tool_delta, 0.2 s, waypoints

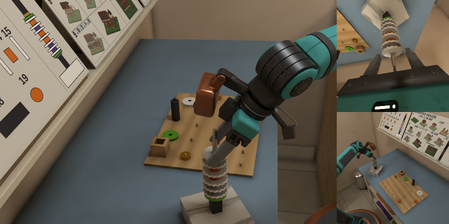R 60 529 709, -57 82 9, -17 0 -99, 68. Camera 1564, -4 52 85, 100 7 0

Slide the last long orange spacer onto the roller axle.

R500494447501500500500
